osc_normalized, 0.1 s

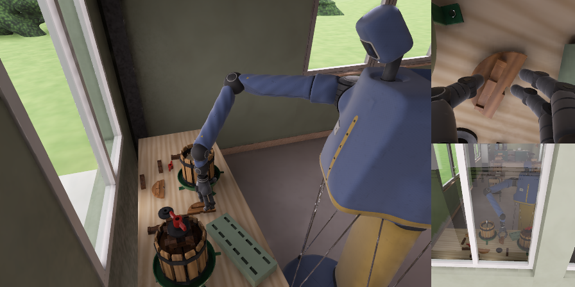R 742 -86 50, -2 1 -100, -66 75 2, 52, tips 0 -44 176, 15 36 178, -15 24 178. Base. Camera 471 882 1095, 17 -83 -54, -98 -18 -4

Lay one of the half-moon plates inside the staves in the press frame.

[0.000, -0.001, -0.006, 0.000, 0.000, 0.000, 0.32, 0.000, 0.000, 0.000, 0.000, 0.000, 0.000, 0.000, 0.000, 0.000, 0.000, 0.000, 0.000]
